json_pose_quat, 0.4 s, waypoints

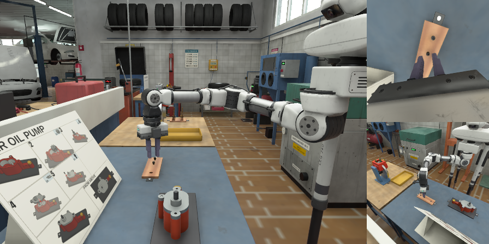R 793 -110 53, 0 0 -100, -82 -57 0, 22. Base. Camera 605 741 383, 8 -97 -23, -100 -8 0
{"arm": {"position": [0.793, -0.110, 0.053], "rotation": [0.000, -0.885, 0.465, 0.001], "gripper": 0.022}, "base": [0.000, 0.000, 0.000]}

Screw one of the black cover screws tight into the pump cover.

{"arm": {"position": [0.793, -0.110, 0.027], "rotation": [0.000, -0.885, 0.465, 0.000], "gripper": 0.018}}
